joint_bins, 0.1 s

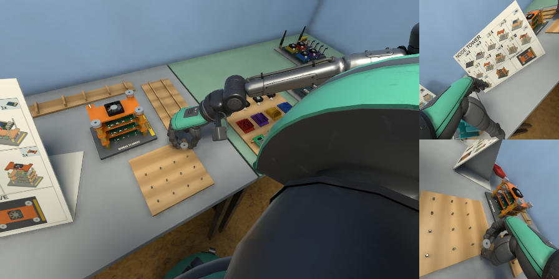R joints 46 98 -68 130 73 -25 2, 375 -284 23, 2 2 -100, 81 59 2, 17, tips 15 29 125, 23 62 126, 6 60 125, -10 40 66, -22 39 60. L joints 59 116 -50 127 116 -48 -17, 383 372 213, 0 0 -100, -88 48 0, 96, tips 15 12 123, 21 -106 124, 4 -106 125, -13 -107 122, -28 -104 102. Torso joints 237. Base. Head -46 46. Camera 112 -58 483, 38 -50 -78, -71 -70 9

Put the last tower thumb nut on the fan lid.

128 128 128 128 128 128 128 43 128 128 128 128 127 128 128 128 128 128 128 128 128 128 128 128 128 128 128 128 128 128 255 128 128 128 128 128 128 128 128 128 128 128 128 128 128 128 128 128 128 128 128 128
